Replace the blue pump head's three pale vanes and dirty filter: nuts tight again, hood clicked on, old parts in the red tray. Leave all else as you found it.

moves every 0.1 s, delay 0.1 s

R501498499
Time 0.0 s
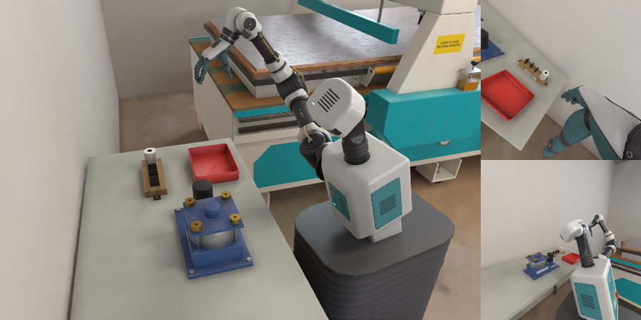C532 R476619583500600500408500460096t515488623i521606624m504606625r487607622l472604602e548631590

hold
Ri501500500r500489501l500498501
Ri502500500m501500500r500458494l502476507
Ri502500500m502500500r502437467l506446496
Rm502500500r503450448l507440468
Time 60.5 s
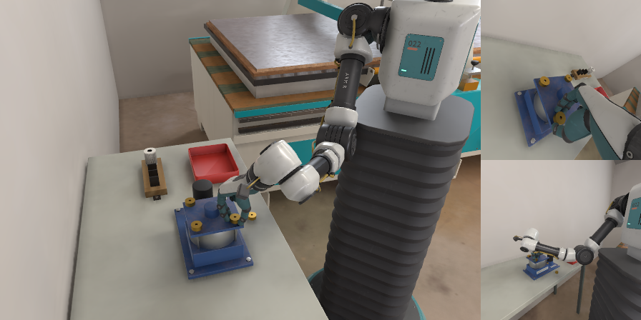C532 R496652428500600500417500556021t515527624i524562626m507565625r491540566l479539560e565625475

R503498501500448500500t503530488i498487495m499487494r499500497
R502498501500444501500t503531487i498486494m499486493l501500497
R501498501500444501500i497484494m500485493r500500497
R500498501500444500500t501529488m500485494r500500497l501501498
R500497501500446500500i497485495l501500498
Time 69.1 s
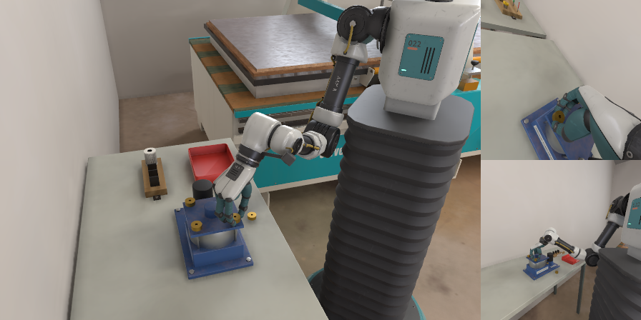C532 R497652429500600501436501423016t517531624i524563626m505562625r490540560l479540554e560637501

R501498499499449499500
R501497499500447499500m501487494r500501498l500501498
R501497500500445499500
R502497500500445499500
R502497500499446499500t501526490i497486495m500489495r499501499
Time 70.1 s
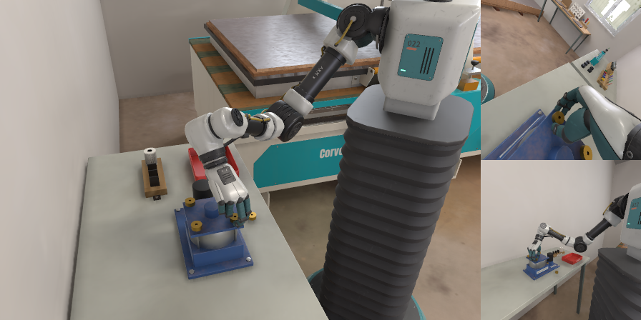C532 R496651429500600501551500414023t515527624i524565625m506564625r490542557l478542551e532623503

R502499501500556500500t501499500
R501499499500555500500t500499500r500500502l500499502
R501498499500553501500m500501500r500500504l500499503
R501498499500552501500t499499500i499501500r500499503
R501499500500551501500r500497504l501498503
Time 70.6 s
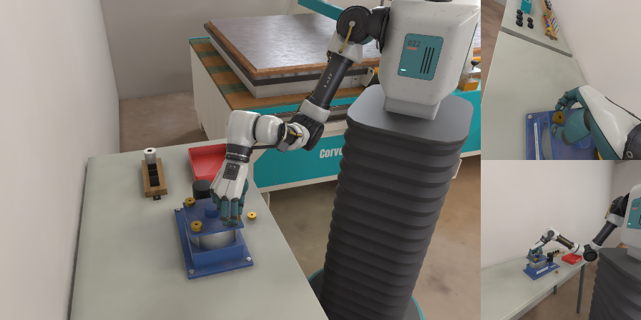C532 R497651429501600500456500410028t516525624i524568625m506568625r490541560l478540553e549634508

R500499500501552501500t499500501m501501501r500498503l501498503
R501499500501555501500t500500501r500500502l501499503
R501498500501556501500r500500502
R501498500501557501500l500500502
R501498500502556500500t500505500i500496500m500494500r500501503l500500502
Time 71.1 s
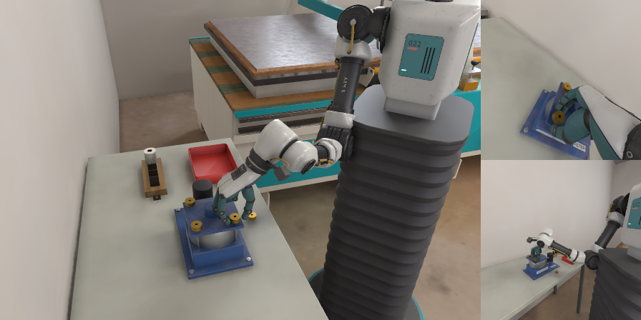C532 R497651429501600499401501489029t515525625i523569625m506569626r491539564l479539557e569635490

R501498500501556500500
R501497500501545501500t500505500i500496500m500494500
R501497501501524501500t500500499i500496500m500499499
R502498501501496500500i500496500
R502498501500468500500t501506498i500499499m500495498
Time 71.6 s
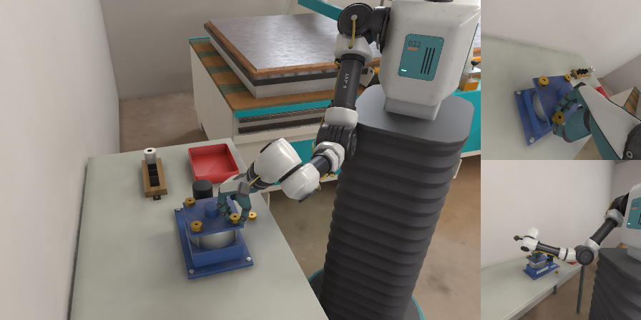C532 R496652429500600500417500556022t515527624i524564625m507565626r491540566l479539559e565625475

R502498501500451500500t502520495i499494498m499490497r499500498l500501498
R502498501500445501500t502528491i498489496m499486495r500500497l501500497
R501498500500444501500t501529489i498487495m499486494r500500497l501500497
R501498500500443500500t501530488i498484495m499484493r500500497l501501498
R500498500500444500500t501531486i498484494m500483492r500500497l500500498
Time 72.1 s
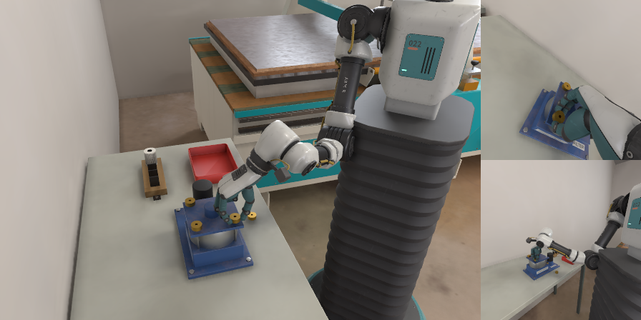C532 R497652429501600501408501460017t517531624i524563625m505563625r490540563l479539556e567636493

R500498500499446500500m500483492r500500497l500500498
R501498500499448500500r500500497l500500498
R501498500499449500500
R501498500499448500500i497486495r500501497l500501498
R501498500500447499500
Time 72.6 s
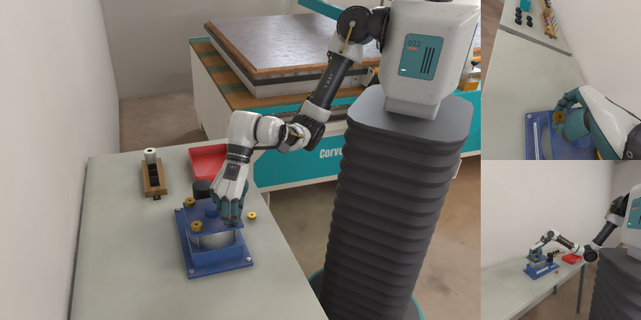C532 R497652429500600501472500404017t516531624i524562625m506563625r490540559l479540553e550635508

R501498499500445499500
R501498499499444499500t500531487r499501499l500501499
R501497500499448499500t500524491i499489496m499488495
R502497499499467499500t500509498i500496499m500496499r500501500
R502497499500492499500t501499500i500501500m500501500r501499500l500499501
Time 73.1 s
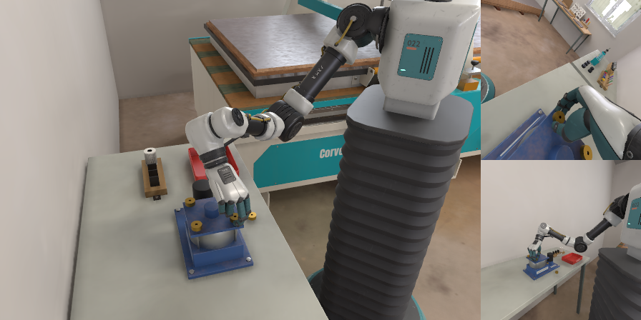C532 R496651429500600500563500422018t516530624i524562625m506563625r490542557l478541551e532623503

R502498500500521500500t500498500i499504500m500503500
R502498501500543500500t500497499i499506500m500505500
R502498501500553500500
R501498500500555500500t500497500i500501500m500503500r500500501
R501499499500554500500r499500503l501499502
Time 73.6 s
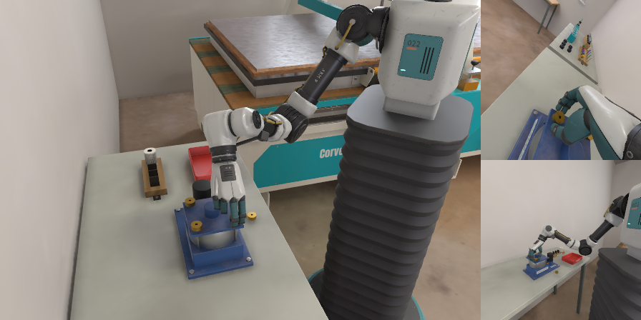C532 R497651429500600501509500400027t516526624i523568625m506568626r491541557l478540552e537628510

R501499499500551501500t499499501i501500501r499499504l501499505
R501499499500551501500r499500506
R501499500501552501500t499501500r500500505l500500503
R501499500501553500500l500500502
R502499500501554500500r500500502l500500502
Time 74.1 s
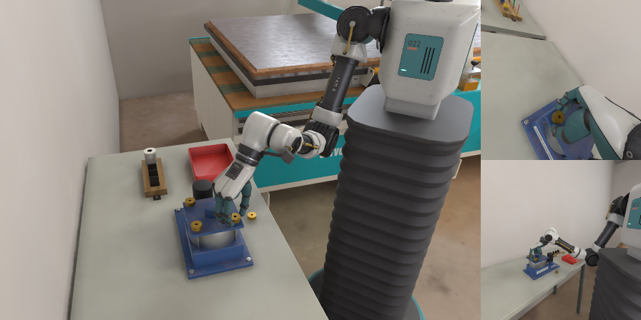C532 R497651429501600499423500437029t515525624i524568626m506569625r490540564l479539557e560637502

R502499500502555500500r500500502
R501499499502555500500t500501500i500498500m500498500
R501499499502556500500t500505500i500493500m500495500
R501499499501556500500m500495500
R501497500501542501500t500504500i500494499m500495500
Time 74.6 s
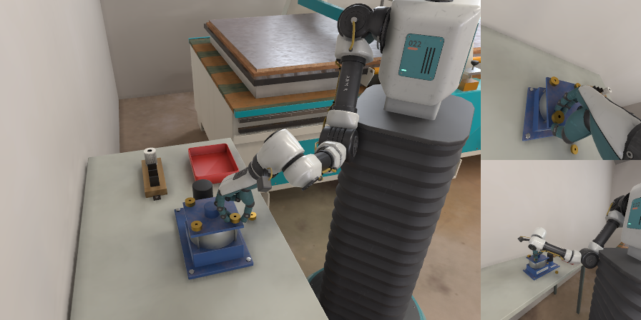C532 R497652429501600499406501534023t515528624i524565626m506566626r490540566l478539559e569630482

R502497500501519501500t500501500i499497499m500499500
Rt502514496i498492497m500493497r500500498l501500499
Rt504527490i497487495m500488494r500500497l501500497
Rt504533486i497482493m499484492r500500497
R502498501500485500500m499485493r500500497l501500497
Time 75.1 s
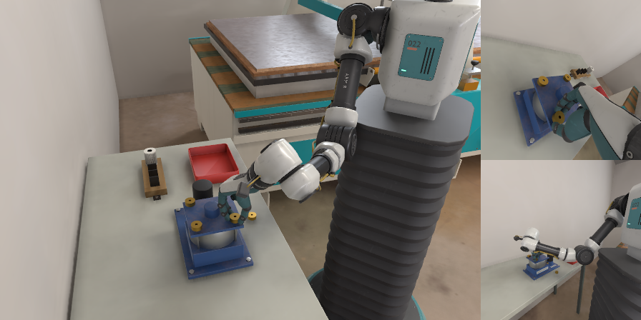C532 R496652429500600500419500558018t515530624i524562625m506563625r490540564l479539557e566625475

R502498501500463499500i497481493r500500497
R502497501500448500500t503527489i497484494m500487494r500500497l500500498
R501497501500445500500t503529488i496482494m500486494r500500497l500500498
R501498501500444500500t503530487i496482493m500485493l500500498
R501498500500443501500i496481493r500501497l500501498
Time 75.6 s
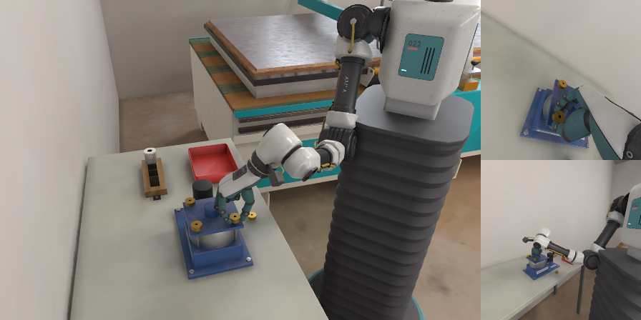C532 R497652429501600500401501485016t516531624i525562626m505563625r490540560l479539554e569633486

R501497500499445501500m500486494
R501497500499447500500
R501498500500448500500t502529488i496483493r499501499l500501499
R501498500500448500500
R502497500500448499500t502527489i497484494m500487494r500501499l500501499
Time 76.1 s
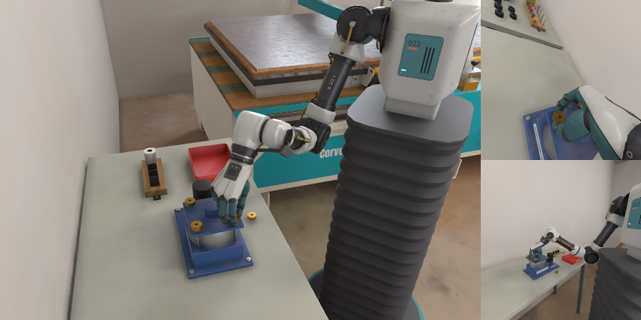C532 R497652429499600501458500409016t516531624i524562626m505563625r490541557l478541552e554636506

R502498500500446499500
R501498500499445499500
R502497500499445499500r499502499
R502497500499451499500t501519494i497489497m500491497r500501500
R502497499499472499500t500505499i499498499m500498499r500499500
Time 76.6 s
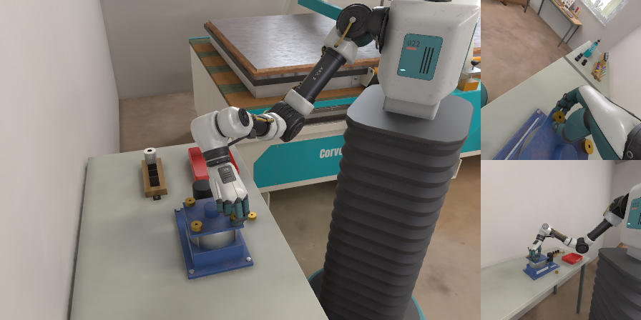C532 R496651429500600500560500420017t515530624i525562626m506563625r490543556l478542551e532622502

R502497500500499500500t500499500i500502500m500502500
R502498501500527501500t500498500i501504500m500504500
R502498501500546501500t500496499i500507500m500506500r500500501l500500501
R502498501500554500500i499506500r500499502l500499504
R501498499500555500500t500497500i499503500m500502500r500499505l500499503
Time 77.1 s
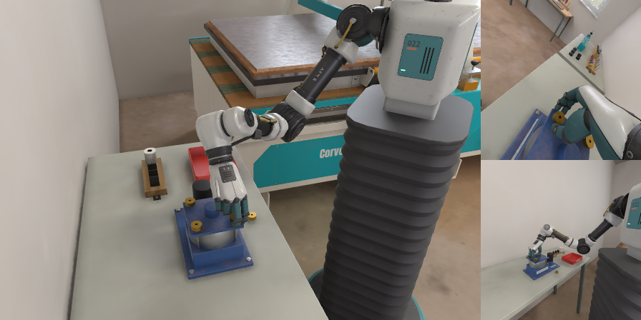C532 R497651429501600501515501401028t515525624i525569626m506569625r490541557l478541552e538628510

R501499499500554501500t500499501m501500500l501498505
R501499499500552501500l500500503
R501498499500551501500t500501500r500501504l500500503
R500498500501552501500l500500502
R500498500501553501500r500500503
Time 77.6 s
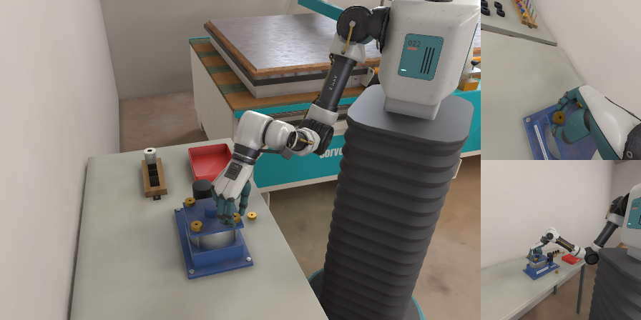C532 R497651429501600500434500425029t515525624i524569626m507569625r490541563l478540557e556636504

R501499500501555501500
R501499500501556501500r500499501l501500501
R501498500501556501500t500503500i500495500m500497500r500500501l501499501
R501498500501556501500t500504500i500494500m500496500
R501498500501555501500t500504500i500494499m500495500
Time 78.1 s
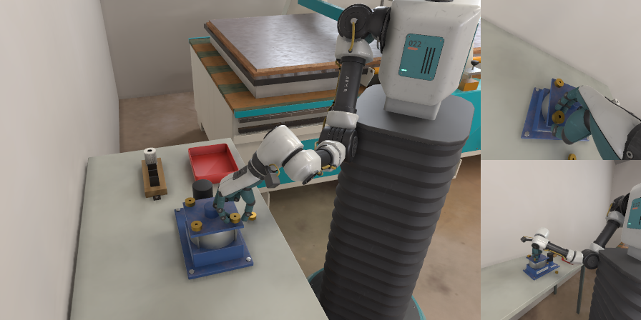C532 R497652429501600499404501528024t515527624i524566626m507566625r490540566l479539559e569630481

R501497500501537501500t500504500i499499499m500495500
R502497500501514500500t500499500i499499500m500498500
R502498501500484499500t501510497i499494499m499496498r500500499
R502498501500459500500t502522492i499488496m499490495r500500497l500500498
R502498501500447501500t503532487i498483494m499485493
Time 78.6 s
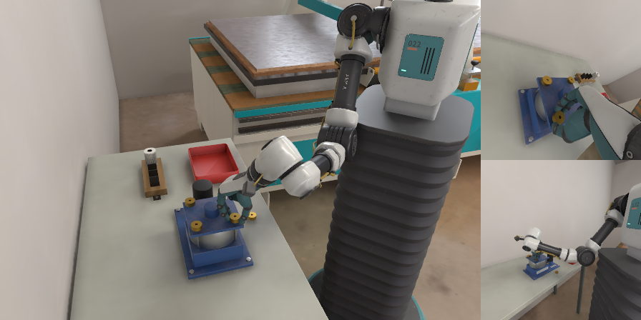C532 R496651429501600500409501541019t516529624i524563625m506564625r490540565l479539559e566627477

R502497501500445500500r500500497l501500497
R501497501500444500500i497483494m499484493r500500497
R501497501499444501500l501501497
R501497501499445501500r500500497
R501497501500447500500
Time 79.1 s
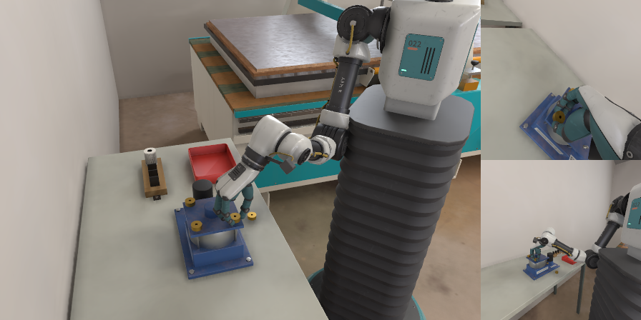C532 R497651429500600500418500443017t516531624i524562625m505563625r491540561l479539555e566636495

R501497500500448500500t501530487m501485493r499500497l500500498
R501497500499448500500
R501497500499447500500
R501498500499446499500i497485494r500501499l500501499
R501497500500445499500
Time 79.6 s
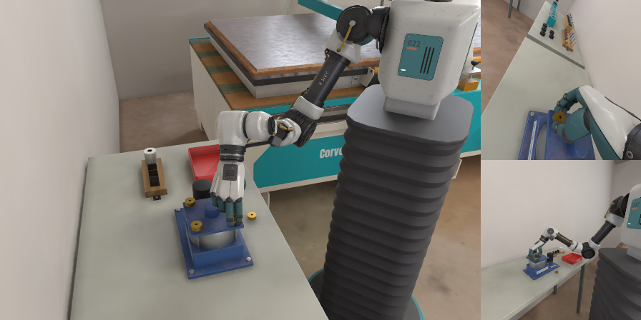C532 R497651429499600501500501400017t515531624i525561625m507563625r490540558l479540553e543632510

R501497500500444499500
R501497499499454499500t502518494i498492497m499491496
R501497499499477499500t500502500i500499500m500499500
R502497500499505500500t500498500i500502500m500502500r500499500
R502498500500532501500t499497500i500504500m500504500
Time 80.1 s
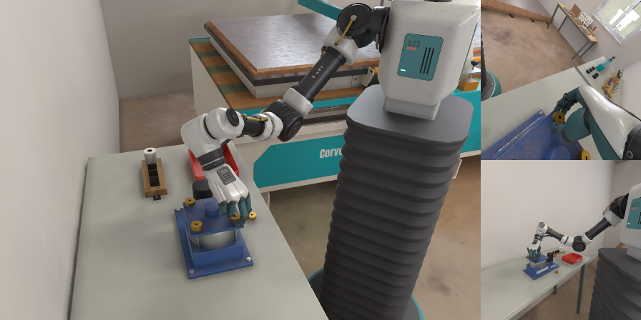C532 R497651429500600500565500424020t515528624i525562625m507564625r490541557l479541552e531621501

R501498500500549500500t500496500i500506500m500506500r500500502l500499502
R501498500500554500500i499506500r500500504l501498503
R502498500500555500500t500498500i499503500m500501500r500499504l500499505
R502499500500553501500r500500505
R501499500500552501500l500500503
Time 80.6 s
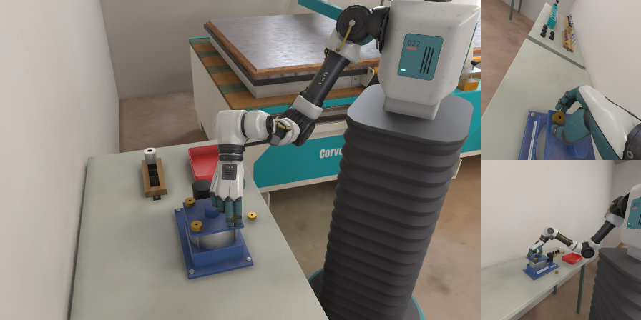C532 R497651429501600500471500404030t515524624i524569625m507569625r490540562l478539557e547634509

R501498499500551501500r500501503
R501499499501551501500r500500502l500500502
R501499500501553500500t500501500r500500502
R501499500501555500500
R501499500501555501500
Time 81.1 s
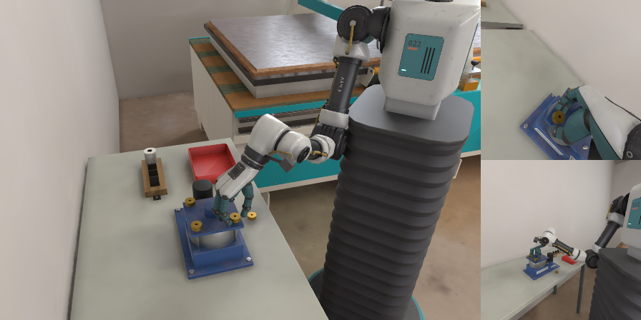C532 R497651429501600499408501461029t515525624i524569625m507569625r490540566l478539559e565636496

R502499499502555501500t500504500i500496500m500495500l501500500
R502498499501557500500t500504500
R501497500501552500500t500504500i500496500m500495500
R501498501501533500500t500504500i500501500m499500500
Rt501504499i500498500m499497499
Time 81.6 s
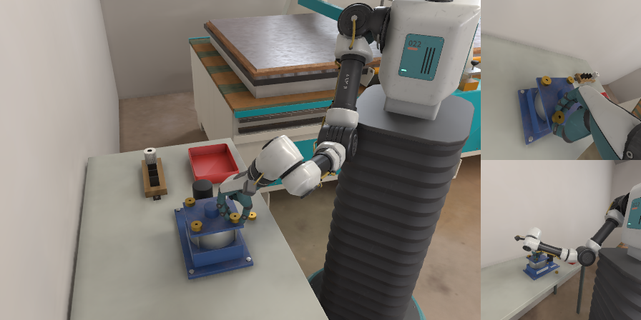C532 R496651429500600500418500557022t514528624i524565625m507565626r490540566l479539559e566625475

Rt503517495i499492498m499492497r500500498l500500498
Rt504528489i498486496m500486494r500500497
R501498500t504531486i498485494m500486493l501500497
Rt504532486i497484494m499485493r500500497
R501497499500488500500t504531487r500500497l501500498
R501498500500466500500m499486494r500500497l500500498
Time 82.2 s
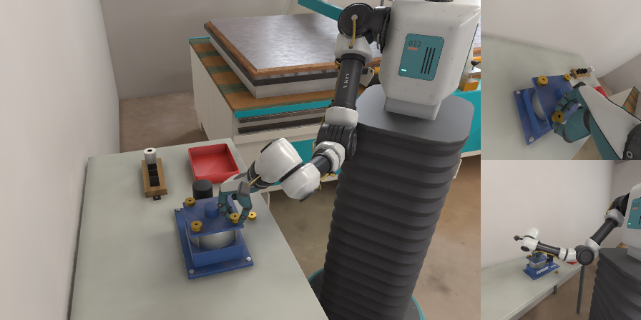C532 R497651429500600500418500558017t514531624i524564625m506562624r490540563l479539556e565625475

R501498500500450500500r500500497l500500498
R501498500500444500500
R501498500499444500500i499483494r500501497l500501498
R501498500499445501500
R501498499500445501500
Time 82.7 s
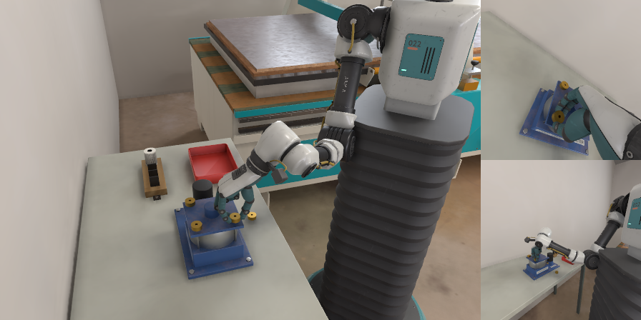C532 R497651429501600500403501477017t514531624i523564625m505561624r491540559l479540553e568634490

R502498499500446500500r499501499l500501499
R502498499500449500500
R502498499499449500500
R503498499499449499500r500501499l500501499
R503498499500447499500
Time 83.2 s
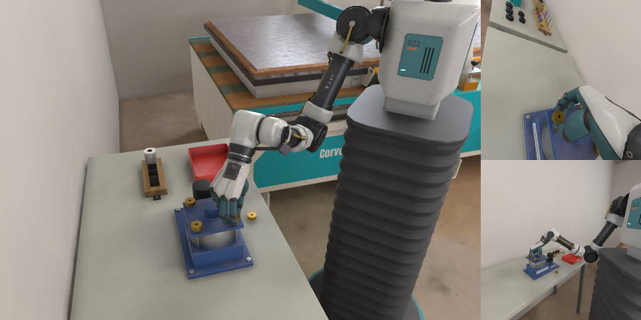C532 R496651429499600501466500406016t514531624i525563625m505561624r490541557l478541552e549634509

R503498499500445499500
R503498499500444499500
R503497500499450499500t503523492i498489497m500490496r500501500
R503497500499471499500t501507498i499497499m500497499r500501500
R503498500500496500500t500499500i500501500m500501500r500499500
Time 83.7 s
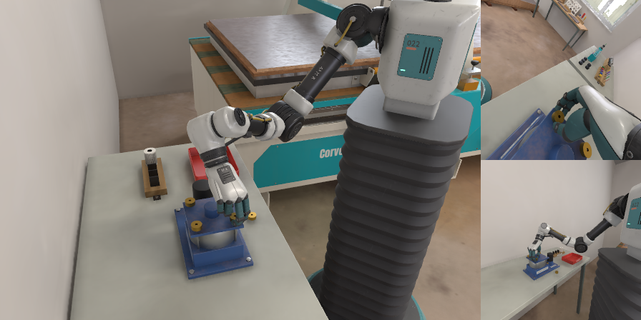C532 R496651429500600500559501419017t514531624i525563625m505561625r490542556l478542551e532622502

R503498501500524500500t500497500i500504500m500504500r500499500
R503498501500544500500t500497500i500505500m500505500
R502499501500554500500i500503500
R501499500500556501500
R501498499500554501500
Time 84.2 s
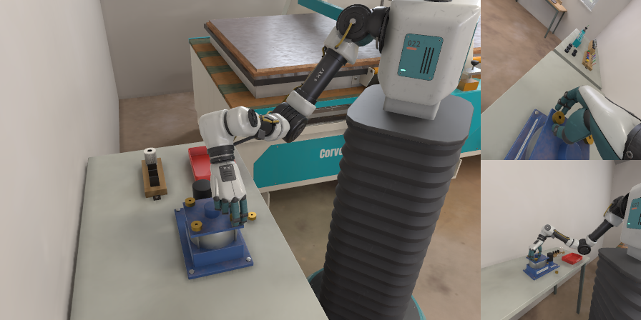C532 R497651429501600501517501401026t514526624i524568625m505567625r490542556l478542551e537628510

R501498499499553501500t500499500m500501500r500499502l500499502
R501499499500552501500t501499500r500499503l500499503
R501499500500552501500i499501500m501501500r500499507l501498506
R501498500501553501500m501501500l500499504
R501498500501554501500l500500503
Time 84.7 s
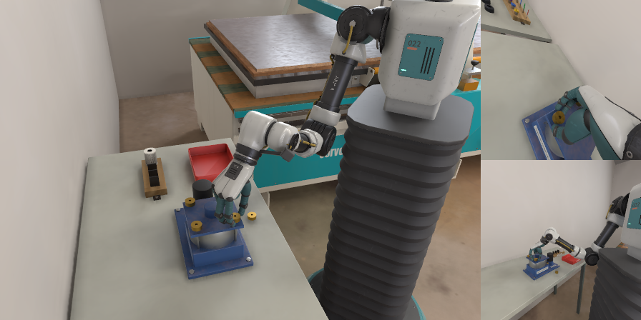C532 R497651429501600499428500431028t514525624i524568625m505568625r490541560l478541554e560637501

R501498500501556501500r500500502l500500502
R501498500501556501500t501502500i500499500m500498500r500500503l501499503
R501498500501556501500t501504500i500496500m500496500
R501498500501556501500
R501497500501540501500t500504500i500496500m500496500
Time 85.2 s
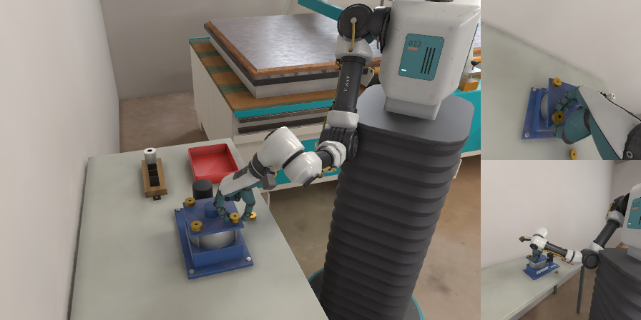C532 R497651429501600499403501525025t515527624i524567625m506567625r490540566l479539559e569630481

Rt500504500i500496500m500501500
R502498501500487500500t500501500i500501500m500499500
R502498501500461500500t502513496i499495498m500493497r500500498l500500499
R502498501500448500500t503524491i498490496m499487495r500500497l500500497
R501498501500445500500t502531487i498485495m499484493l501500497
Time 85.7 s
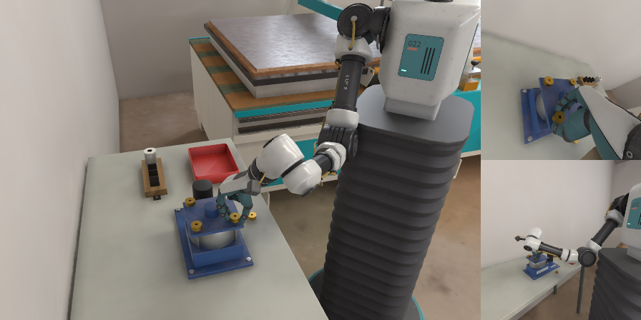C532 R497651429500600500406500534020t516530624i524564625m506565625r490540566l479539560e568629479

R501498501500443500500i498485495r500500497
R501497501499443501500i498484495r500500497l501501497
R501497500499445501500i498485495
R501498500499447500500t500529487r500500497l500500498
R501498500500448500500l500500498
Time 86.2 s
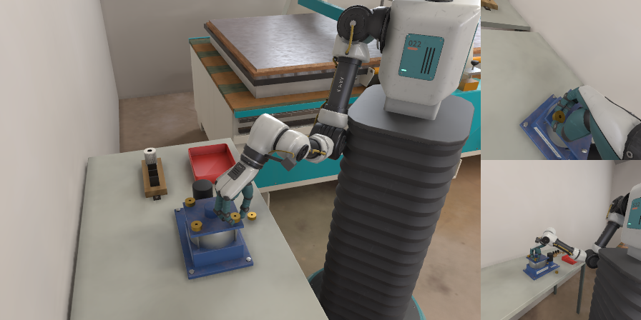C532 R497651429500600500422500437017t518532624i523563625m505563625r491540561l479540555e563637499

R501497500500449500500t499529487r499500497l500500498
R501497499499448499500
R501498499499447499500r500501498l500501498
R501498500499444499500
R501498499500444499500
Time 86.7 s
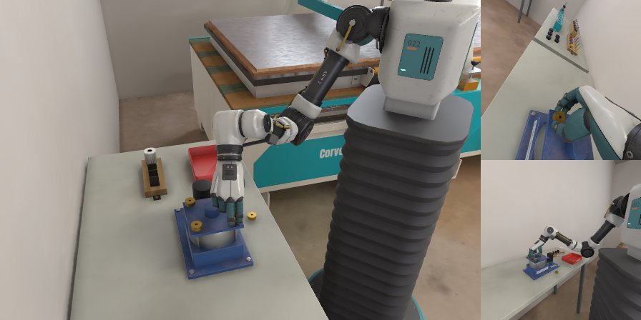C532 R497651429500600501508501400017t516531624i523562625m505563625r490540558l479540552e539629510

R501497499500453500500t500519493i499492497m500491496
R502497499499476500500t500503499i500499499m500498499l500500501
R502497499499502500500t500499500i500502500m500502500
R501498500500529500500t500497500i500504500m500504500r500499500
R501498500500547500500i500504500m500504500
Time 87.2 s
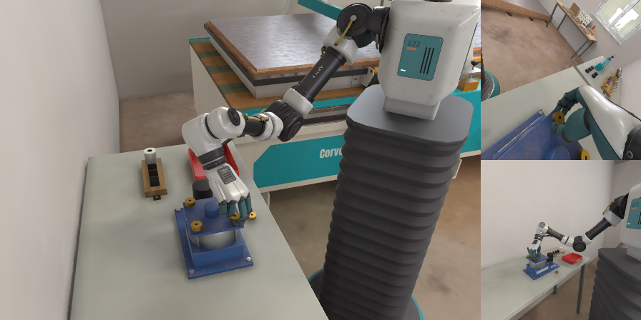C532 R497651429500600500563500422020t516528624i524563624m505564625r491541557l478541552e532622502

R502498501500555500500m500502500
R502498500500555500500
R502499499500553500500t500498500r500500502l500499501
R501499499500551501500i500501501m501501501r500500503l501498503
R500498500500551501500t499498501r499500507l501498503
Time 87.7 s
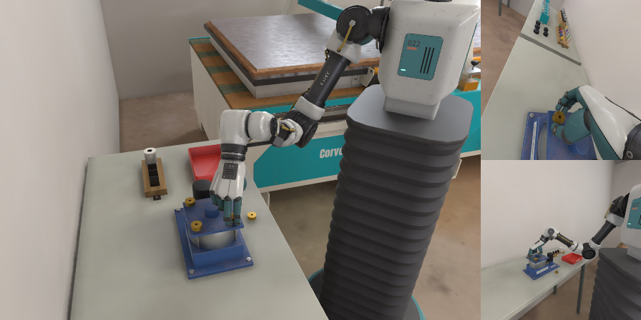C532 R497651429501600500473501404026t516526624i524567624m505567625r491540557l478541552e547633509

R501499500501551501500i500501501r499501505l500499505
R501499500501553501500r500500504
R501499500501555500500r500500502
R501498500501556500500r500500502l501500502
R501498499502556501500
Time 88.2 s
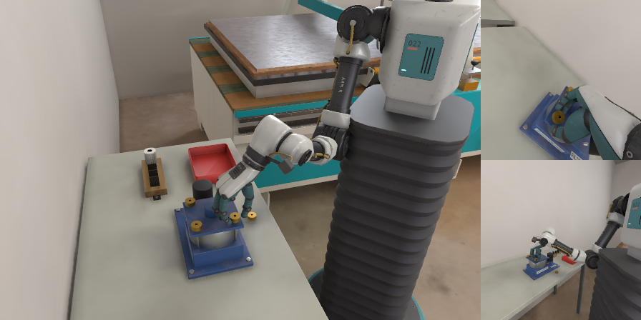C532 R497651429501600499402501479029t515524625i524568626m506569626r490540565l478539558e569634488

R502499499502556500500
R502498500501553500500t500506500i500495500m500495500
R501497501501535501500t500507500i500494500m500494500
Rt500506500i500494500m500494500
Rt500505498i500497499m500498499
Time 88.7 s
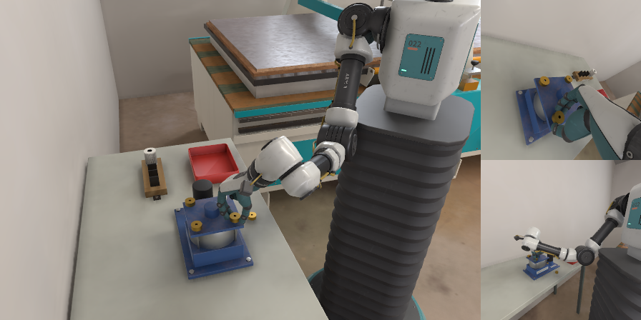C532 R496651429500600500417500556022t515528625i524565626m506565626r490540566l479539560e566625475

Rt502518494i499492497m500493496r500500498l500501498
R502499500t503530488i498486495m499487494r500500497l500500497
Rt504533486i497484494m499486493r500500497l501500497
Rt504533486i497483494m499485494r500500497l501501497
Rr500500497l501501497
